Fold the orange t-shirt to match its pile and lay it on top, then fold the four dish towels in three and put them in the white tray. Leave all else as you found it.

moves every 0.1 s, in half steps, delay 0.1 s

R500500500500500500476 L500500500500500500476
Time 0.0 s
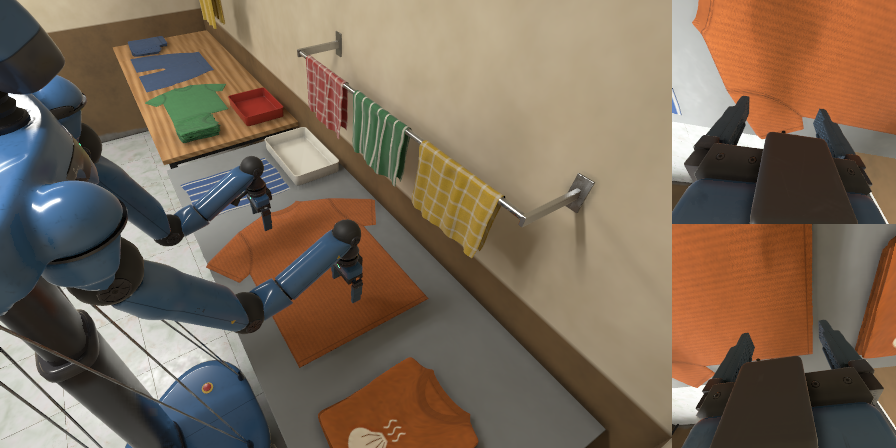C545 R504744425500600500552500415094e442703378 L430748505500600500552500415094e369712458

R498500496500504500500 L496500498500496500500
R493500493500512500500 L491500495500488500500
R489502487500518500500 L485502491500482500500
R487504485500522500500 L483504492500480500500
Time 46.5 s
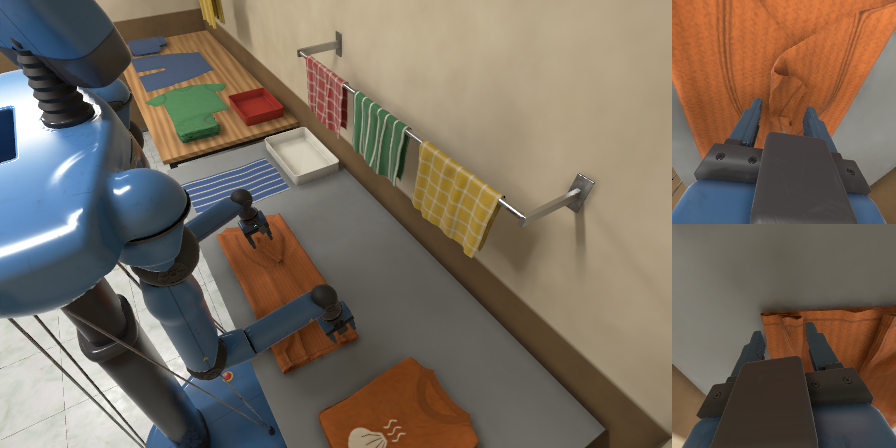C545 R502777407523597512416526453060e419717359 L426776505516598508586482548060e359716446

Re502470502 L500498500e500470502
Re502478502 Le500478502
Re502482502 Le500482500
R500496500
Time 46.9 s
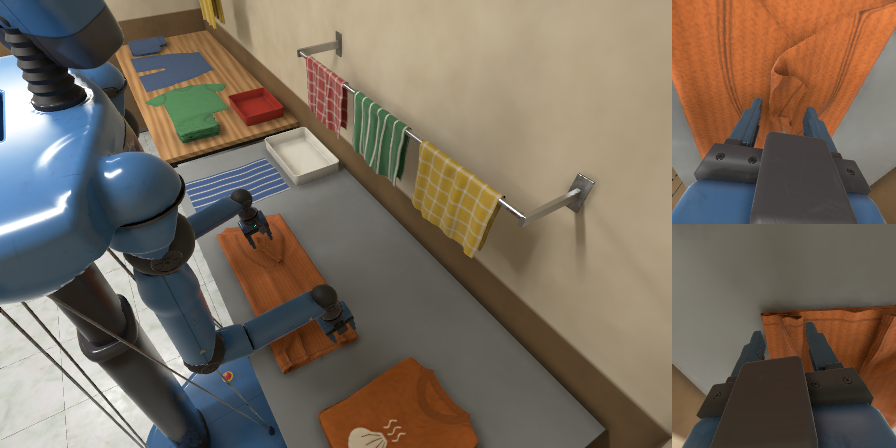C545 R502777407523597512416526453060e420711359 L426776505516598508586482548060e359711446

Re502492500 Le500492500
hold
hold
hold
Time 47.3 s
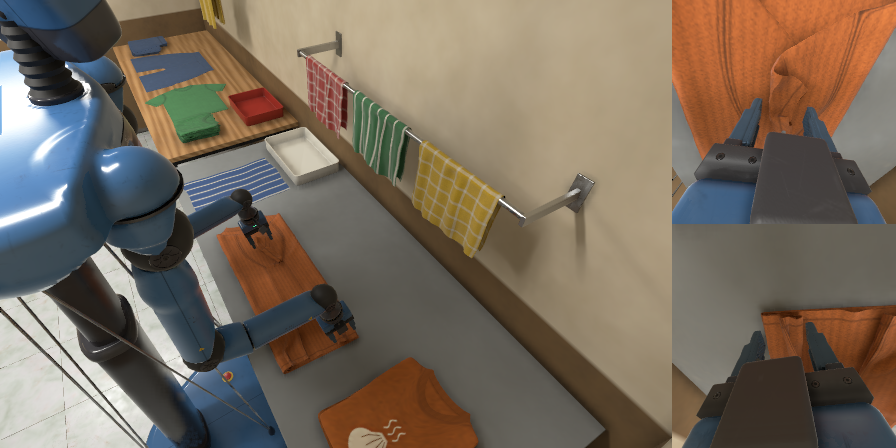C545 R501777407523597512416526453060e420710359 L426776505516598508586482548060e359710446

hold
R490500501495500511534 L502498498497500508534
R482502500490500519500 L506500497491500515500
R482502500488500521500 L508502499490500517500
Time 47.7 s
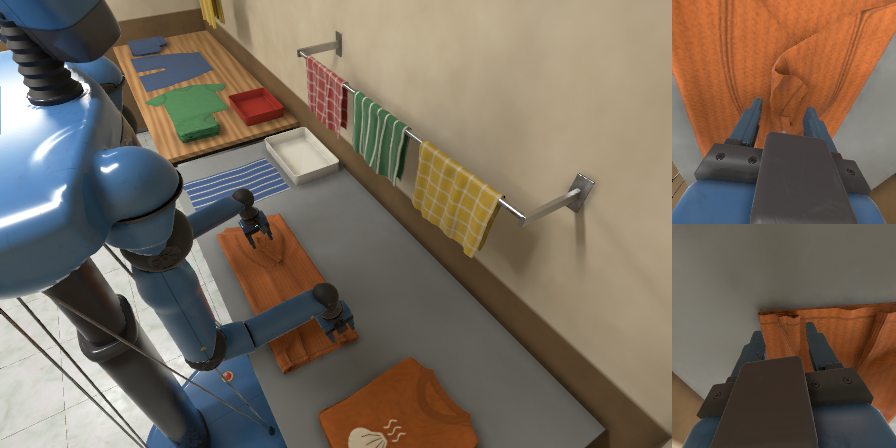C545 R499777407516598509414518452060e422710361 L427776505510599506587488548060e362710448

R484504501488500521500 L506502499490498517500
R488504499490500521500 L502502498492500517500
R492502497490500521500 L500502498492500517500
R494504497492500517500 L498504498493500513500
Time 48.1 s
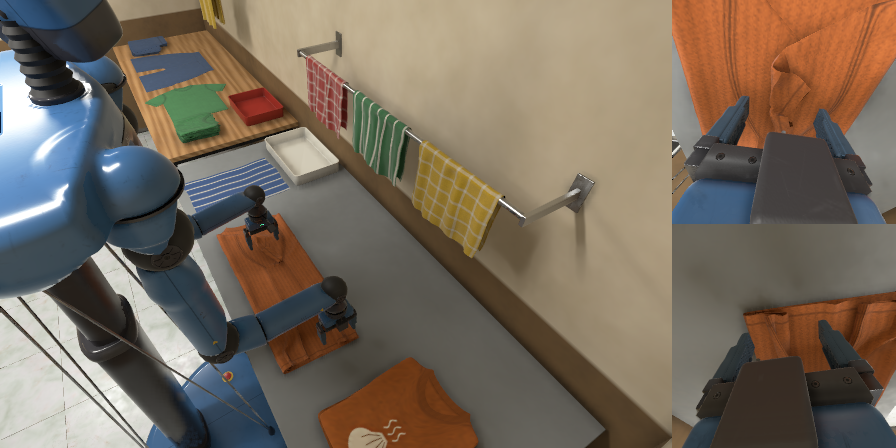C545 R497778407500600500413500451094e429710365 L428777504497600498587504549094e368710454

R496508498493500515500 L498506498493500511500
R498510500493500513500 L498508498493500511500
R500510500491500513500 L498508500495500511500
R498508498491500513500 L498506500495500509500
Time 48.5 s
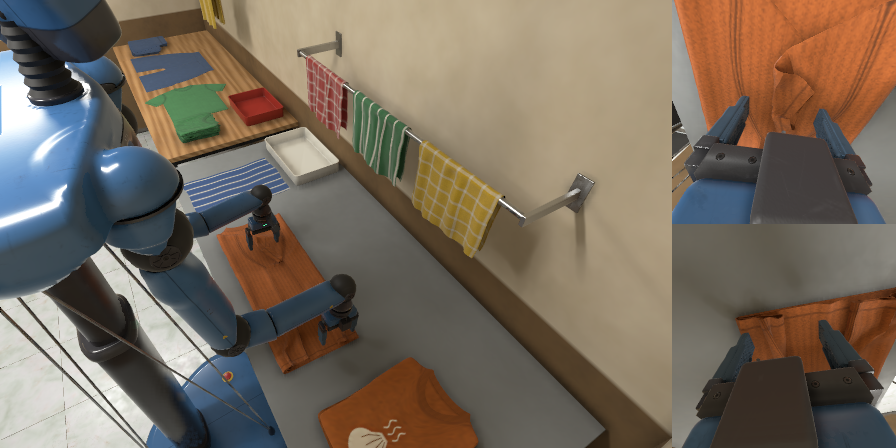C545 R496780407489599494413488452094e435709369 L427779504489599494587513548094e372710458

R496504498495500511500 L496504496495500509500
R489502495497500506500 L487502491497500506500
R481498488498500504500 L475500486498500504500
R470498483498500504500 L462498477498500502500
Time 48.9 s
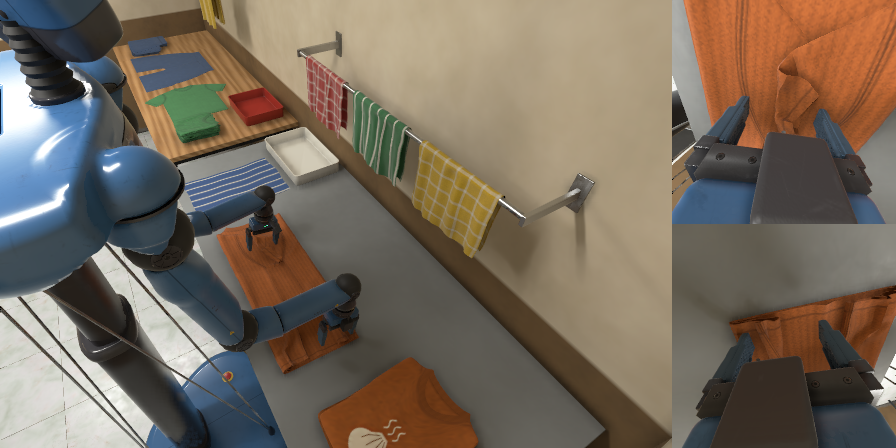C545 R494781405483598491414481452094e436709369 L424780503483598491586519548094e372710458

R466498479 L455498474498500502500
R464498479498500502500 L453498474
R466498481 L453498474498500502500
R468498483 L453500474
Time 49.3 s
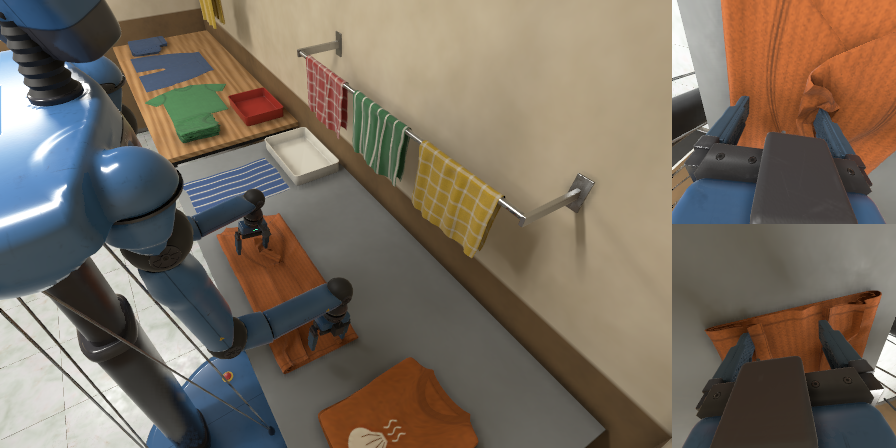C545 R486780401482598490415479452094e430710365 L414779497482598490586520548094e364710451

R470500483 L455500474
R472500485 L460500476
R475498486 L464500481
R481494488 L475496486502500500500
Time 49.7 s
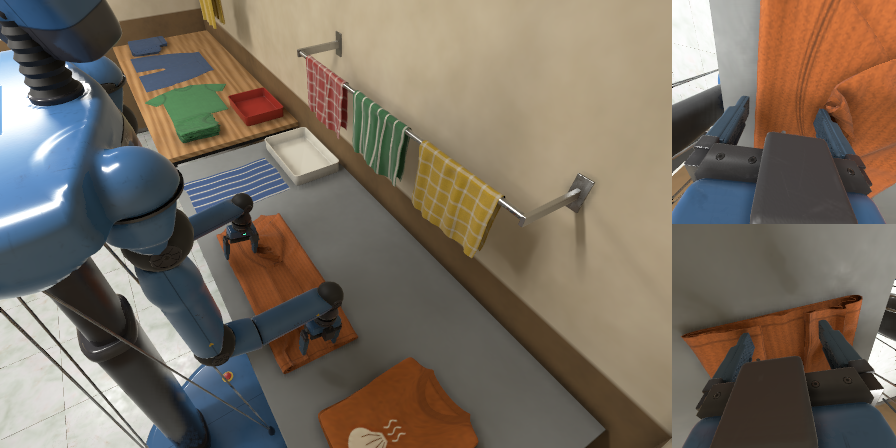C545 R480780398482598490415479452094e424710362 L405779492482598489585521548094e357709444

R487488493500500498500 L485490491
R489478495502500498500 L489480493502500498500
R491468495502500498500 L492470497
R493458495502500498500 L494462497500500498500
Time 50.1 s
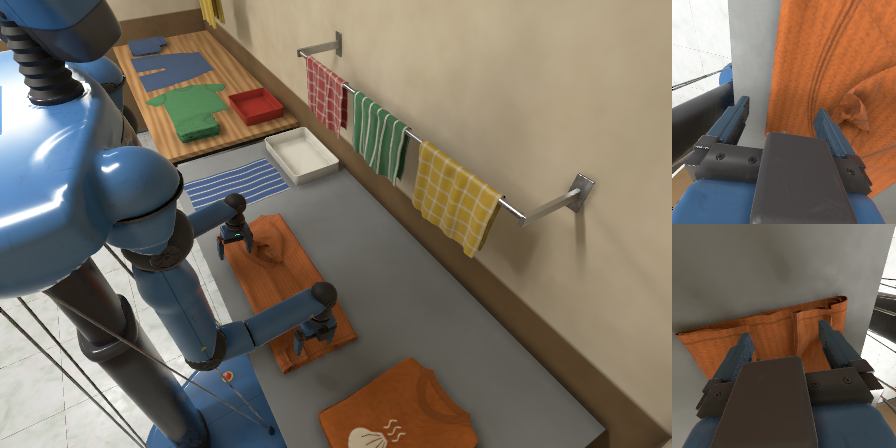C545 R477775396483598491414481452094e420710359 L402775490483598491586519548094e354709441

R496456498502500498500 L498458498502500498500
R498472500 L498472498
hold
hold
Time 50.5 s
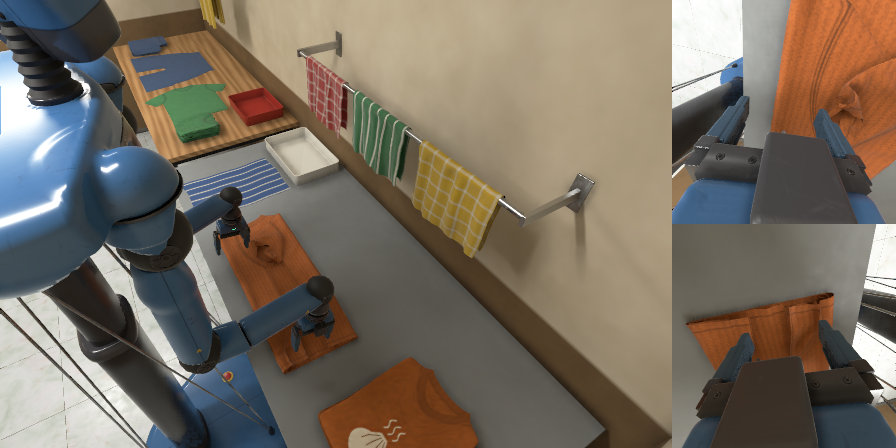C545 R477769396484598492414483452094e418710358 L401769490484598492586518548094e353708440

hold
hold
hold
L525496512
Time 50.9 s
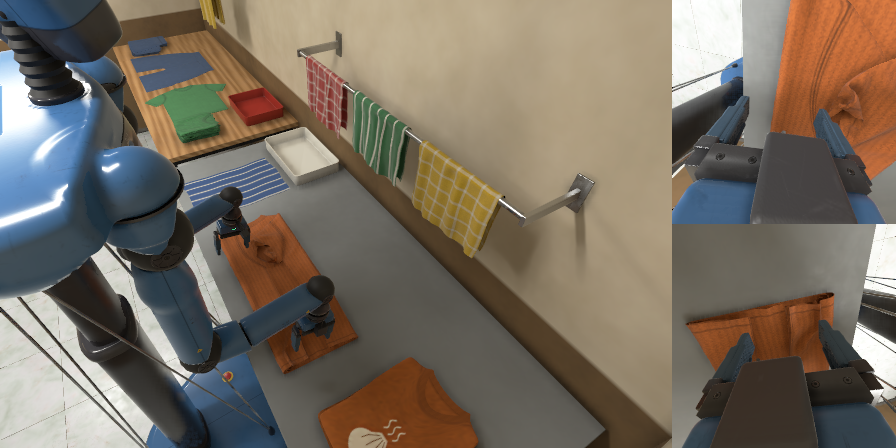C545 R477769396484598492414482452094e418710358 L401769490484598492586518548094e353708440

L550494523500500498500
L557496527
L553498525
L548498524
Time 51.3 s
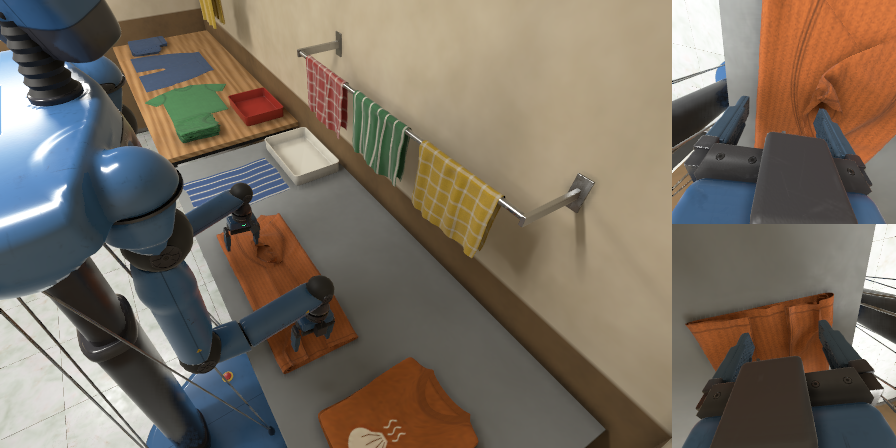C545 R477769396484598492414482452094e418710358 L413768495485598492586517548094e361710448

L544498522
L538500519
L534502517
L534512519498500500500
